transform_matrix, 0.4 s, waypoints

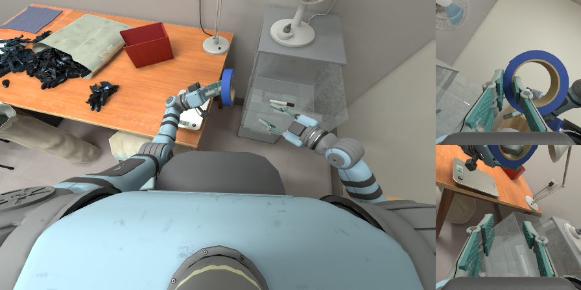R 384 -171 233, 73 57 -37, 65 -42 63, 50. L 457 -18 288, 2 -89 46, -84 23 49, 15. Camera 79 2 655, 40 1 -92, 4 -100 0
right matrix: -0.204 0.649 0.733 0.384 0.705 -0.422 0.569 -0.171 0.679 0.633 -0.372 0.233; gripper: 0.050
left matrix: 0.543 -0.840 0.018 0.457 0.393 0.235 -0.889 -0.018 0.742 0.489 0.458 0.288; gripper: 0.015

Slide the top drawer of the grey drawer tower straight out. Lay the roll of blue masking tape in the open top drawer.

right matrix: -0.142 0.875 0.463 0.377 0.445 -0.361 0.819 -0.121 0.884 0.322 -0.339 0.278
left matrix: 0.542 -0.840 0.019 0.457 0.392 0.233 -0.890 -0.018 0.743 0.490 0.456 0.288; gripper: 0.000
